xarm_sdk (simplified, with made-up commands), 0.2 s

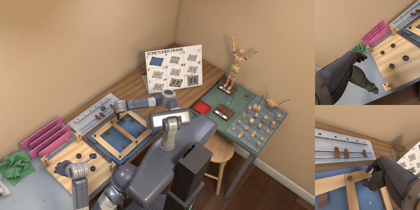R 530 -183 50, -5 2 -100, 75 -66 -5, 13, tips 15 27 124, 15 67 126, 7 44 74, -10 40 66, -22 39 59. L 348 321 202, 0 0 -100, -100 0 0, 96, tips 15 12 123, 21 -106 124, 4 -106 125, -13 -107 122, -28 -104 102. Base. Camera -335 659 1571, 37 -54 -76, -76 -64 9
right.set_servo_cartesian([530.1, -183.4, 50.3, -177.2, 1.3, 48.5])
right.set_gripper_position(116)
right.move_thumb(15.2, 27.1, 124.1)
right.move_index(14.7, 66.6, 125.7)
right.move_middle(6.5, 44.0, 74.4)
right.move_ring(-10.2, 40.1, 66.2)
right.move_little(-21.6, 39.3, 59.5)
left.set_servo_cartesian([348.3, 321.0, 202.5, 179.8, -0.1, -90.0])
left.set_gripper_position(850)
left.move_thumb(15.0, 12.0, 123.1)
left.move_index(21.1, -105.7, 124.2)
left.move_middle(4.0, -106.2, 125.3)
left.move_ring(-12.5, -106.9, 121.5)
left.move_little(-28.1, -104.4, 102.2)
base.move(0.0, 0.0, 0.0)

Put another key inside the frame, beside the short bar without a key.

right.set_servo_cartesian([575.4, -165.1, 50.7, -178.6, -2.7, 27.5])
right.set_gripper_position(119)
right.move_thumb(15.7, 27.4, 124.1)
right.move_index(14.6, 66.3, 125.6)
right.move_middle(6.5, 44.0, 74.5)
right.move_ring(-10.3, 40.1, 66.3)
right.move_little(-21.5, 39.5, 59.5)
left.set_servo_cartesian([347.9, 321.1, 202.6, 179.8, -0.1, -90.0])
base.move(-0.1, 0.0, 0.0)
